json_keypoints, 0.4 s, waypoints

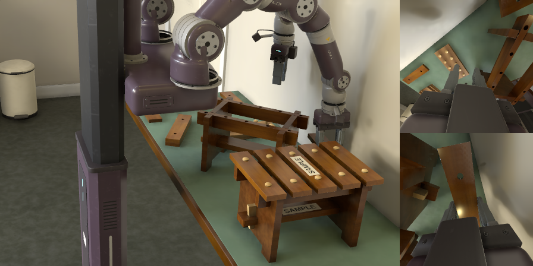R 509 -163 119, 7 0 -100, 98 -16 6, 49. L 465 108 248, 0 0 -100, -69 -72 0, 34. Base. Camera -400 -1426 842, 33 85 -42, 94 -34 5
{"right": {"points": [500.7, -163.1, 238.9, 474.3, -157.1, 117.0, 542.7, -168.4, 121.4]}, "left": {"points": [464.7, 107.6, 368.4, 446.2, 88.2, 248.3, 483.3, 127.1, 248.4]}, "base": [0.0, 0.0, 0.000]}

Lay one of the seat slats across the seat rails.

{"right": {"points": [450.8, -122.9, 341.9, 426.7, -108.2, 221.5, 478.9, -136.9, 222.3]}, "left": {"points": [411.2, 203.1, 374.9, 392.4, 184.1, 254.9, 429.5, 223.0, 255.0]}}
